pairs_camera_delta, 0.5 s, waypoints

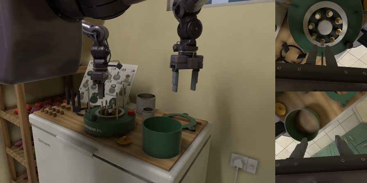R 174 -14 697, -3 97 25, 93 -7 35, 69. L -172 19 893, -2 97 26, -8 26 -96, 20. Base. Camera 407, 2 -97 -25

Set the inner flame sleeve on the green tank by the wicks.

R: position x=-114 y=+48 z=+135 rotation rx=-0.2 ry=-3.9 rz=-1.3 | L: position x=-110 y=-53 z=+125 rotation rx=-0.4 ry=+5.6 rz=+1.3 | base forward=+0 left=+0 turn_left=+0.0
